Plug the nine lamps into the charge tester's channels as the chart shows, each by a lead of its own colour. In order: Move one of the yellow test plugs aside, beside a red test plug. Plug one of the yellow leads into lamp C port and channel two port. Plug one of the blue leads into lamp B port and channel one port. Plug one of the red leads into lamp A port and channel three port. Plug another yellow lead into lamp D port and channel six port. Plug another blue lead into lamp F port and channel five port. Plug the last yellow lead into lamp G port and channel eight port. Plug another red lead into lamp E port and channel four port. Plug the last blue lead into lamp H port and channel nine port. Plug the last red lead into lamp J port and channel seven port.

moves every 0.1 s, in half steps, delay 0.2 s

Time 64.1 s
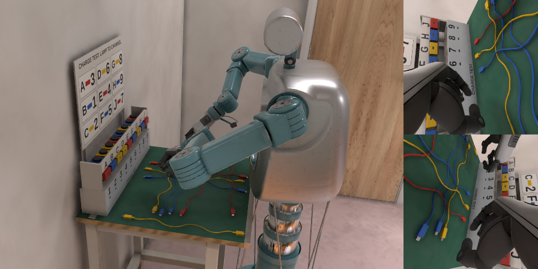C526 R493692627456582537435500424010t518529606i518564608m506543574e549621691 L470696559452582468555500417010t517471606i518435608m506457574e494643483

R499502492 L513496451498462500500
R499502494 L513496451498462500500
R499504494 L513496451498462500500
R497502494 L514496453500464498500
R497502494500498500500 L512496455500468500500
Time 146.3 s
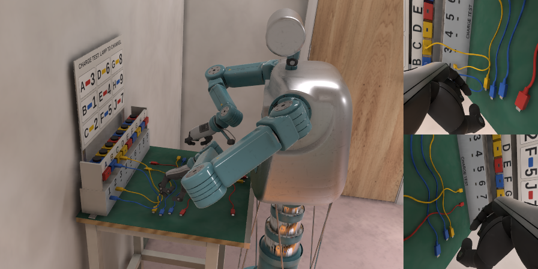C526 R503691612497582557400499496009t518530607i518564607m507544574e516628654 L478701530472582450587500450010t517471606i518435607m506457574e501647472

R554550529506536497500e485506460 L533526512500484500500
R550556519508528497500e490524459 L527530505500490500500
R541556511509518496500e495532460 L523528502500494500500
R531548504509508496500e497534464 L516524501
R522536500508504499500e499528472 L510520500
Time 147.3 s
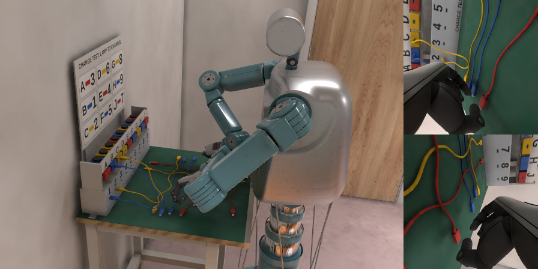C526 R521710619518577562404500528009t518530607i518564607m507544574e513634640 L488710532479582446593500464010t517471606i518435607m506457574e504657479

R500506502 L500506500
R498514502500498498500 L500514502
R498520502 L500520502
R498520500 L500520502
R500518500 L500518500
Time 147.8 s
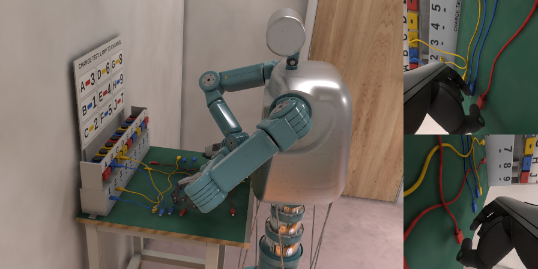C526 R521712620518577562404501527009t518530607i518564607m507544574e513635640 L488713533479582446593500464010t517471606i518435607m506457574e505658480

R500518500 L502518500
R500516500 L504516499
R500514500 L506512499
R500510500 L504508497
hold
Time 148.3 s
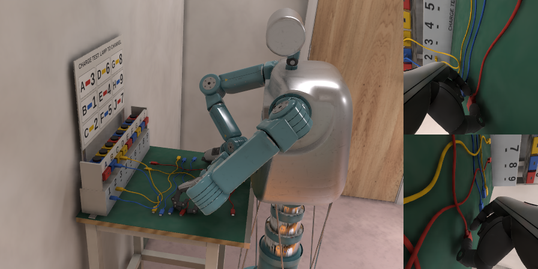C526 R521717620518577562404501527009t517530606i518564607m507544574e514638639 L489717533479582446593500464010t517471606i518435607m506457574e506659480

Li500501501
Rt501502501i500498501 Lt501498501i500502501
Rt500504501i500496501 Lt500496501i500504501
hold
Rt501504500i501495500 Li501505500
Ri501495500 Lt501498500i501505500
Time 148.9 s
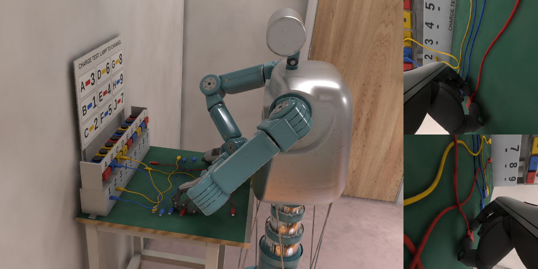C526 R520717620517577562404500527006t517532607i518563608m507544574e514638639 L489717533479582447593501464006t517468607i518436608m506457574e506659480

Ri501495500
Rt501500499i500497499 Lt501503500i500501500
Rt501507496i501492496m500500498 Lt501497497i501505497m500500499
Rt502513492i503487492m500500497 Lt502490494i502511494m501500497
Rt502514492i503486492m500500497 Lt502485492i503515492
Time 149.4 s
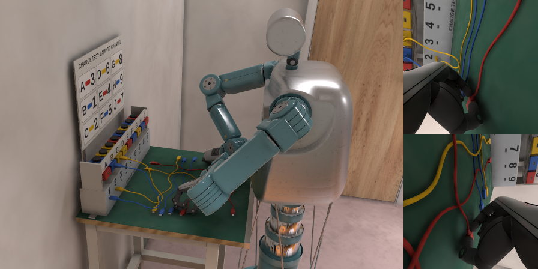C526 R520717620517577562404500527003t517534606i518560607m507544574e514638639 L489717533479582447593501464004t517467606i518439607m506457574e506659480

Rt502515492i503484492m500500497 Li502514493m500500497
Rt502515492m500500497 Lt502485493i503515493m500500497
Rm500500497 Lm500500497
Rm500500497 Lt502485492m500500497
Li503515492m500500497
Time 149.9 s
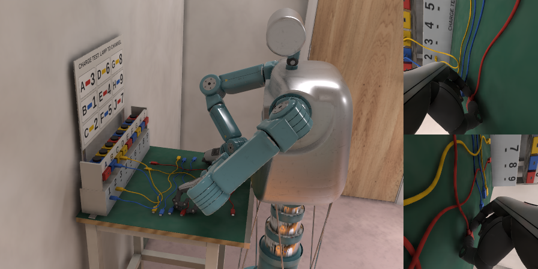C526 R520717620517577562404500527003t517534606i519560607m507544569e514638639 L489717533479582447593500464002t517466606i518440607m506457569e506659480

Rm500500497
Lm500500497
Rm500500497
L502506500
R502500500 L502502500m500499498
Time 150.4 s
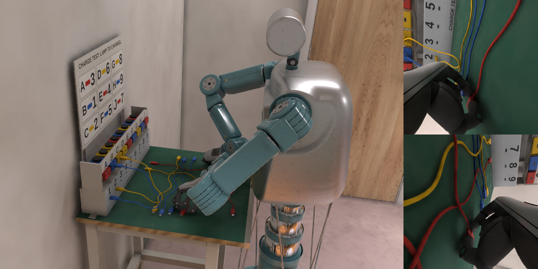C526 R520717620517577562404500527003t517534606i518560607m507544565e514638639 L489717532479582447593501464002t518466606i519440607m506457565e506659480

R502496500m500501499 L502496500
R502488502 L502488500
R500478502t502512493i502488493m500501499 L500480498t502487493i501513492m500499499e490488502
R500472500t501508496i501492496m500501499 L500472500t501491495i500510494
R500468500t501506496i501493496e492476503 L498468500t501494497i500507497m500499499
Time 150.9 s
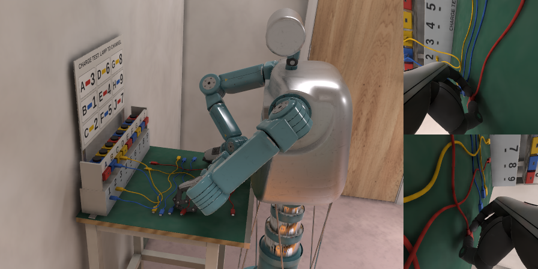C526 R521714620518577562404501527003t517534606i518560608m507545563e513637640 L489714532479582447593500464003t517466606i519440608m506456563e505658480

R500466500e492474499 L500466500
R500470498502500500500t501507496e491476498 L500470500i501506497
R500482500 L500482500m500500501
hold
hold
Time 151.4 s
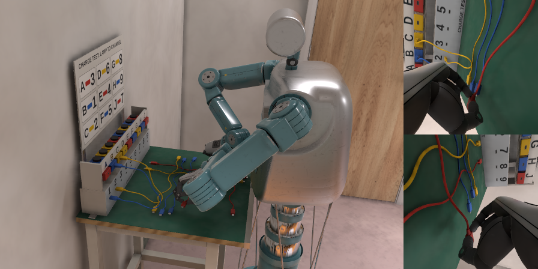C526 R521707620518576562404501527004t518533606i518559607m507546562e512631640 L489707533479582447593500464004t518466606i518440608m506455562e503656479

R500500500 L500500500
hold
R495496497500496500500 L498496498500502500500
R486492490500490500500 L495490497500506500500
R479486484500484500500 L493482495500512500500
R472480479500480500500 L491476494500516500500
R463474476498474500500 L489470494500520500500
